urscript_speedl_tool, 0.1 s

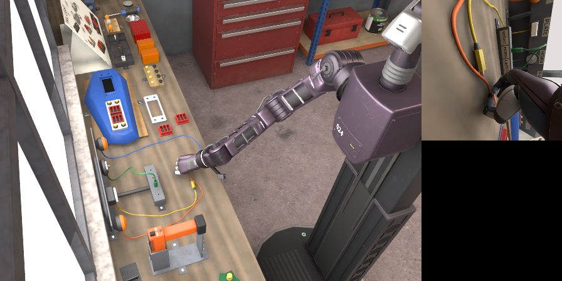R -62 1199 903, -27 79 55, -90 0 -43, 3, tips 14 28 89, 15 50 90, 5 37 62, -8 34 55, -18 33 50. Base. Camera 2039, 3 75 66, 100 -3 0

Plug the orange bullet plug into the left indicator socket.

speedl(in_tool([0.000, 0.000, 0.000, 0.00, 0.00, 0.00]), a=5)
rq_move(255)
set_thumb([0.002, 0.016, -0.008])
set_index([0.000, 0.000, 0.000])
set_middle([0.000, 0.000, 0.000])
set_ring([0.000, 0.000, -0.015])
set_little([0.009, 0.000, -0.005])
set_base([0.000, 0.000, 0.00])
